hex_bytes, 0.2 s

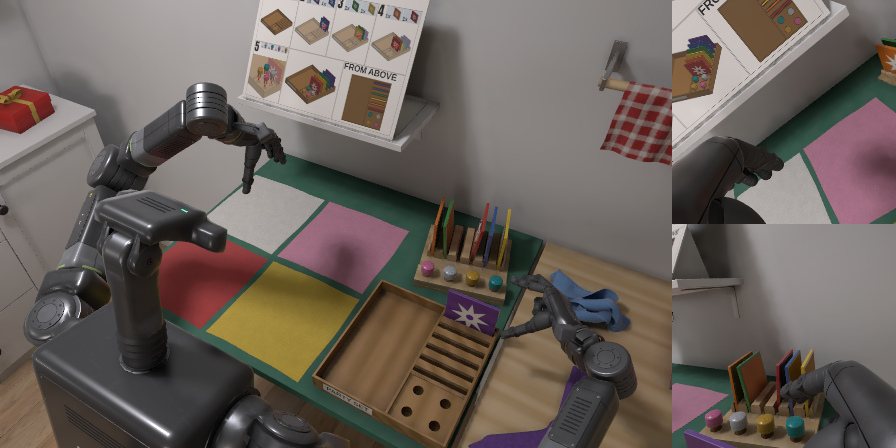R 324 820 657, -62 60 51, 36 -35 86, 96, tips 15 -12 123, 23 100 126, 6 105 125, -10 40 66, -21 39 60. L -167 643 875, 0 100 0, -51 0 -86, 96, tips 15 12 123, 21 -106 124, 4 -106 125, -13 -107 122, -28 -104 102. Base. Camera 956, -2 67 74, 100 3 0

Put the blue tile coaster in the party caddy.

8488567E379C7C58A70287FF81C804800800800800800800800800800800800800800800800800800800000800800800800800800800800800800800800800800800800800800
